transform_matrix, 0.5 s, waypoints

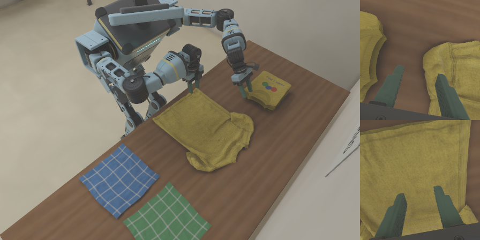R 498 12 932, 17 1 -99, 0 100 1, 40. L 712 185 930, 56 -1 -83, 0 -100 1, 47. Base. Camera 1059 -766 1903, -39 47 -79, 74 67 4
right matrix: -0.985 0.000 0.170 0.498 0.001 1.000 0.007 0.012 -0.170 0.007 -0.985 0.932; gripper: 0.040
left matrix: 0.827 -0.005 0.562 0.712 0.001 -1.000 -0.010 0.185 0.562 0.008 -0.827 0.930; gripper: 0.047
base: 0.000 0.000 0.000

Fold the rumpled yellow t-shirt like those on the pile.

right matrix: -0.995 0.002 0.097 0.460 0.002 1.000 0.008 0.101 -0.097 0.008 -0.995 0.884; gripper: 0.036
left matrix: 0.783 0.002 0.621 0.739 0.008 -1.000 -0.007 0.175 0.621 0.010 -0.783 0.889; gripper: 0.041
